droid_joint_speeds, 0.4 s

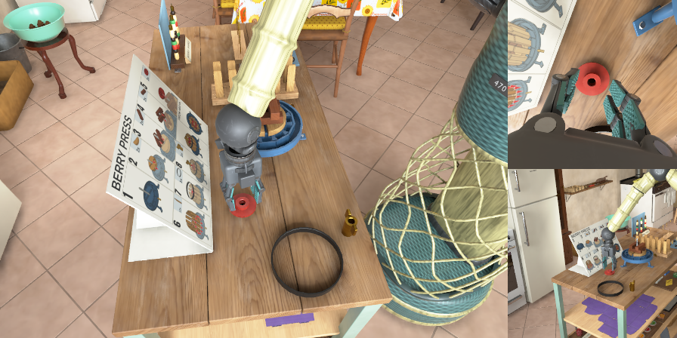R joints 126 -3 17 92 -21 -36 118, 791 -49 50, 0 0 -100, -100 -1 0, 54. Torso joints 645. Base. Camera 909 414 726, -19 -61 -77, -95 32 -1

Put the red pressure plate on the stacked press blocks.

[-0.02, -0.01, -0.01, -0.01, 0.00, 0.01, 0.00, 0.51, 0.000, 0.000, 0.000, 0.000]
